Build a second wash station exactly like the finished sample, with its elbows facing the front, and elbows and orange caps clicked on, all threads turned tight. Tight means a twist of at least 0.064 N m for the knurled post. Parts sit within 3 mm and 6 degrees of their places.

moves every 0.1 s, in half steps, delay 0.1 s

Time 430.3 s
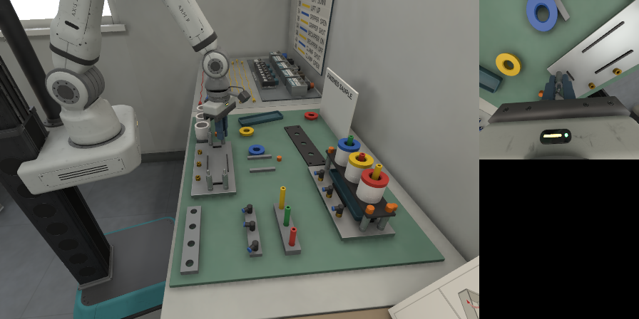C537 R482607425500600500444500417013e430471424

R502500499500620500500
R502500499500620500500
R500500497500618500500
R500500497500618500500
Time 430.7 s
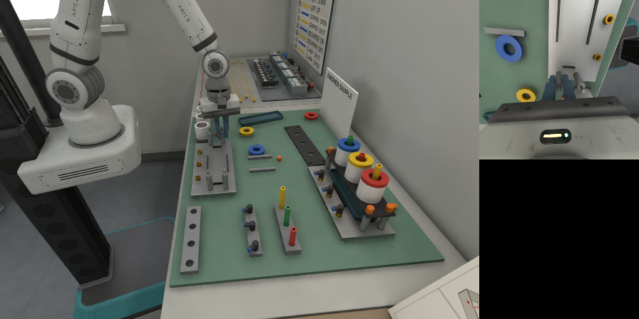C537 R482607425500600500401500486013e430471424

R500500497500620500500
R500500497498620501500
R500500497498618501500
R499500498500616500500
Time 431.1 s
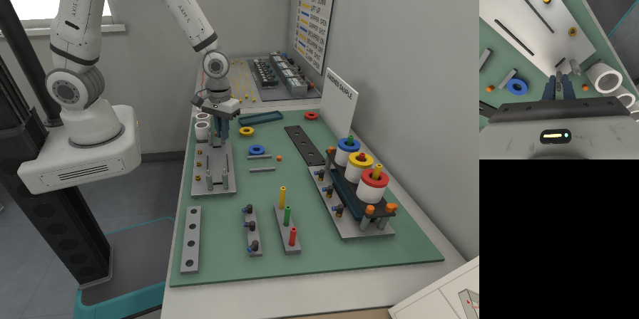C537 R482608425500600500423500563013e430471424

R499500498500600500500
R499500498498574501510
R499500498500518500508
R499500498500462500500
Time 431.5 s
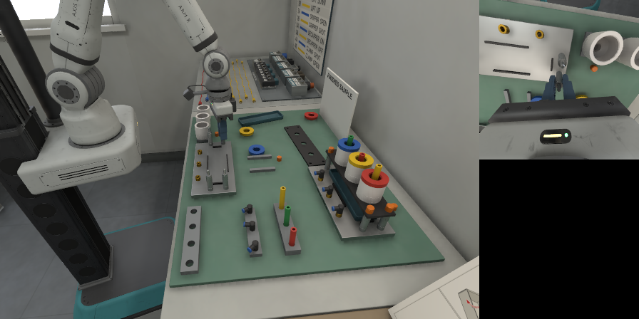C537 R482608425500600500473500596014e430471424

R499500498500418500500
R500500500500394500500
R500500500500382500500
R500500500500380500500
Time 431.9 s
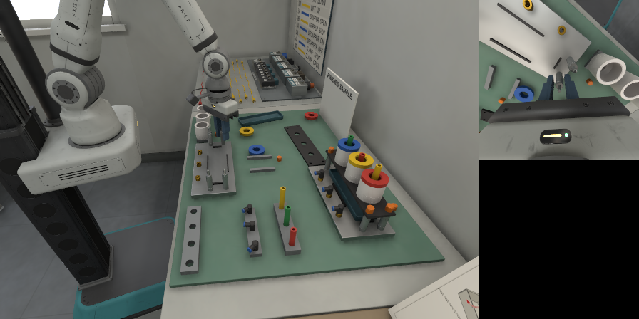C537 R482608425500600500424500565021e430471424

R500500500500382500500
R500500500500382500500
R500500500500382500500
R500500500500380500500
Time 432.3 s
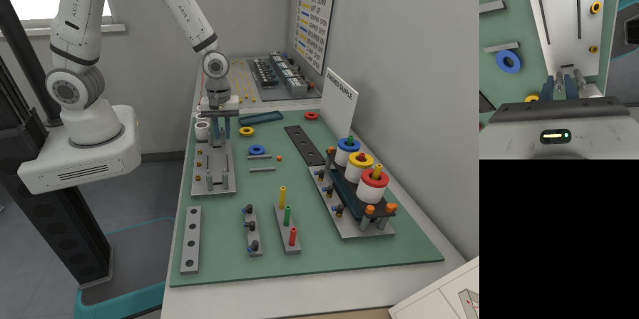C537 R482608425500600500401500488021e430471424

R500500500500380500500
R500500500500382500500
R500500500500382500500
R500498500500382500500
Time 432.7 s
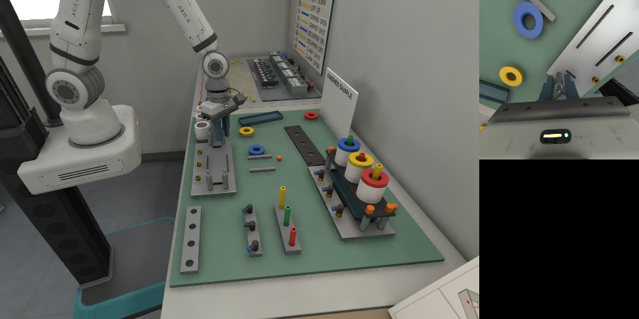C537 R482608425501600500442500419021e430471424

R500498500500380500500
R500500500500380500500
R500500500500380500500
R500500500500382500500
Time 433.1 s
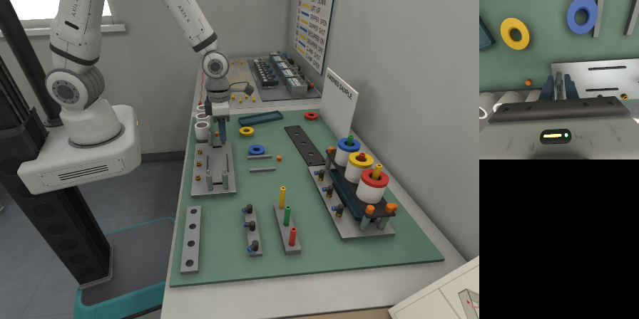C537 R482608425500600500521500402021e430471424

R500500500500382500500
R500500500500382500500
R500500500500380500500
R499498498500380500500
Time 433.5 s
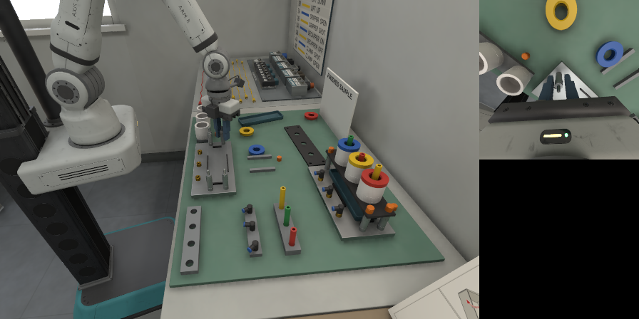C537 R482608425500600500586500449021e431471424

R499500498500382500500
R500500500500382500500
R500500500500382500500
R498498501500380500500
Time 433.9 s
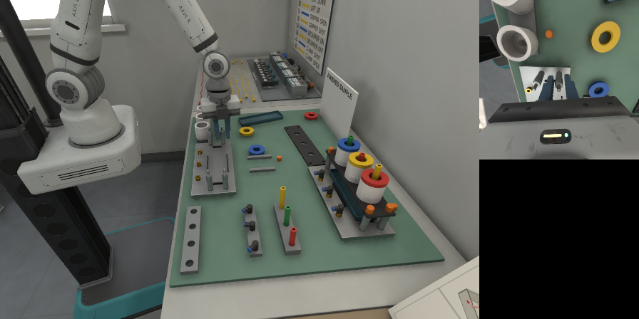C537 R482608425500600500595500530021e431471424

R498500501500380500500
R500500500500384500500
R500500500500400500500
R500500500502422499500
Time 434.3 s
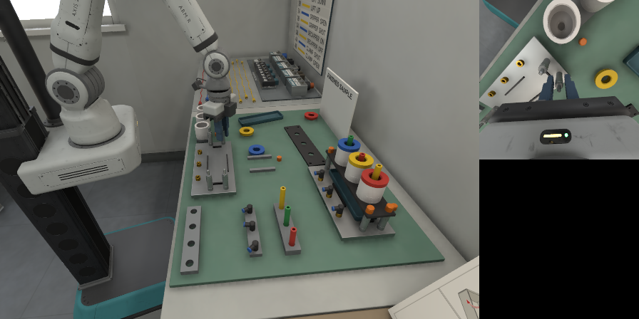C537 R482608425500600499544501590021e431471424

R500500500502454499500
hold
hold
hold
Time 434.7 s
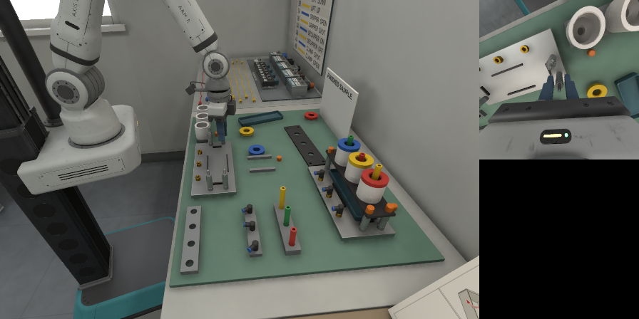C537 R482608425500600500517500599021e431471424

R500498500500528500489
R500500500500558500500
R500500500500588500500
R500500500498608501500
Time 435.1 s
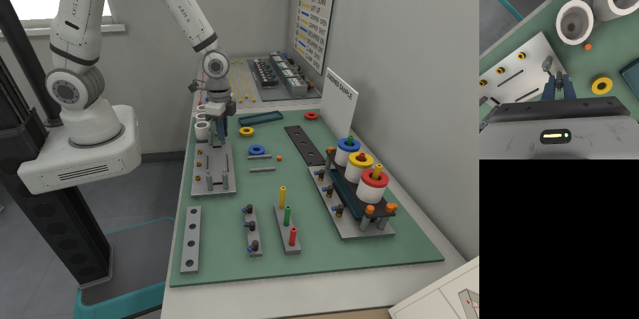C537 R482608425500600500542500591014e430471424

R500500500498618501500
R500500500500618500500
R500500500500618500497
R500500500500618500497
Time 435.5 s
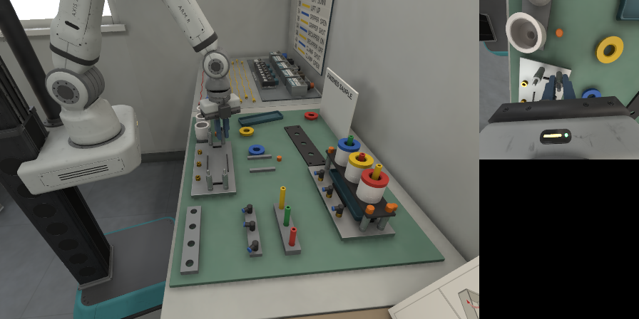C537 R482608425500600500595500533013e431471424

R500500500500620500497
R500500500500620500506
R500500500500620500500
R500500500500618500500
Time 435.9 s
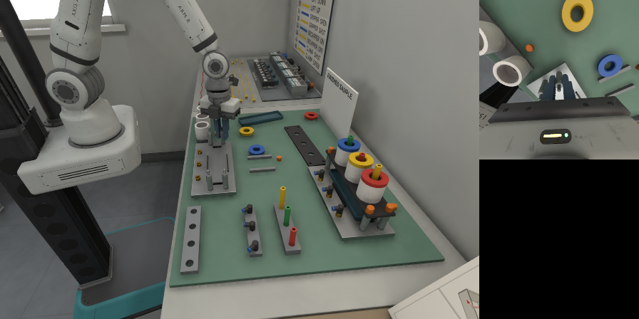C537 R482608425500600500588500452013e430471424

R500500500500618500500
R500500500500618500500
R502500499500620500500
R502500499500620500500
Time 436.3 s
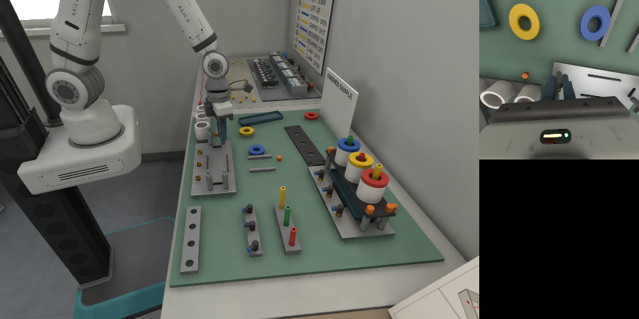C537 R482608425500600500524500403013e430471424

R502500499500618500500
R502500499500618500500
R502500499500620500500
R502500499500620500500
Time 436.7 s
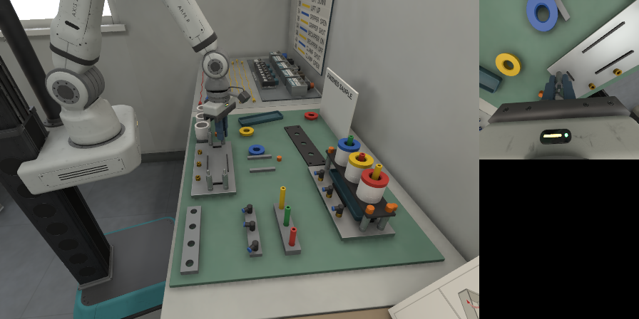C537 R482608425500600500444500417013e430471424

R502500499500618500500
R502500499500618500500
R500500497500618500500
R500500497500620500500
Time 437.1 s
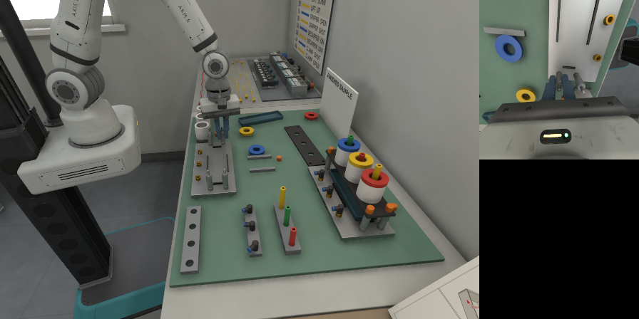C537 R482608425500600500401500485013e430471424

R500500497500620500500
R500500497500620500500
R499500498500618500500
R499500498500616500500
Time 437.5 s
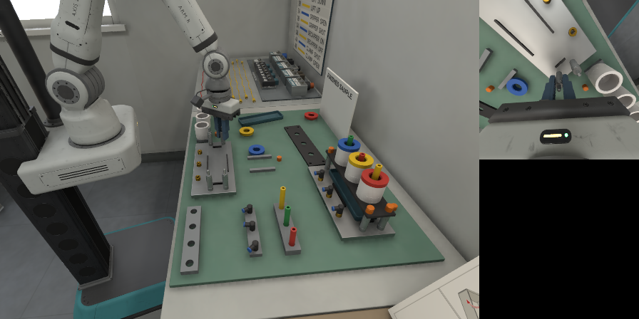C537 R482608425500600500423500563013e431471424

R499500498500600500500
R499500498500574500510
R499500498500520500508
R499500498500468500500
